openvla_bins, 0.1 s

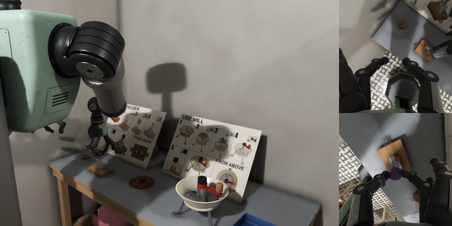R -338 189 1332, 0 96 26, 87 -13 48, 21, tips 0 -21 145, 23 77 145, 0 17 146, -23 78 145. L -521 80 1270, 8 71 70, 99 4 -15, 28, tips 0 24 145, 23 -103 129, 0 -22 147, -23 -102 129. Base. Camera 621, 0 -97 -25

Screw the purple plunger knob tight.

128 129 128 128 131 129 13 128 124 129 128 128 128 128 134 130 128 128 128 128 128 128 128 128 128 56 128 128 128 128 128 128 128 128 128 128 128 128 128 128 128
